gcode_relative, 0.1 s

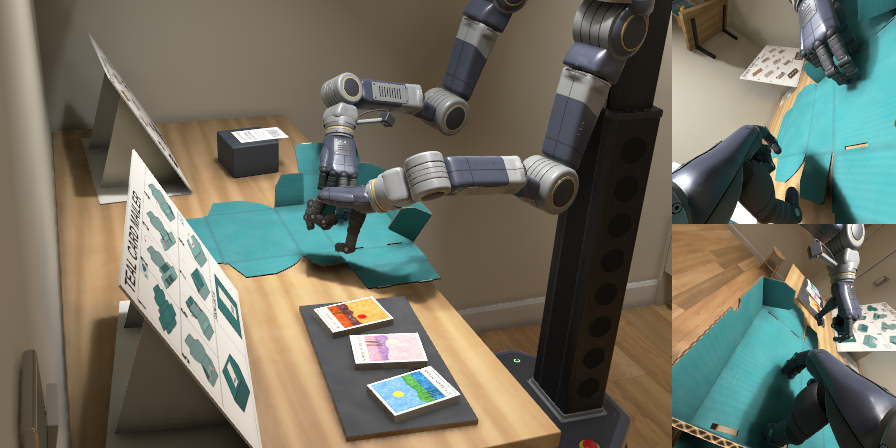R 506 6 857, 15 -1 -99, 15 99 1, 73, tips 14 2 124, 23 90 125, 6 90 125, -10 41 65, -21 40 58. L 602 218 892, 46 -6 -89, -52 79 -32, 33, tips 17 -14 110, 16 -81 112, 6 -43 74, -10 -40 66, -22 -39 59. Base. Camera 969 1482 1544, -27 -86 -43, -96 28 3

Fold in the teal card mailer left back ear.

T1 G91 G1 X0.0 Y0.0 Z0.0 A0.0 B0.0 C0.0 S71.0
T2 G91 G1 X-0.2 Y4.3 Z-17.2 A2.4 B1.4 C0.0 S33.4
T2 M100 (thumb) -2.4 1.4 1.2
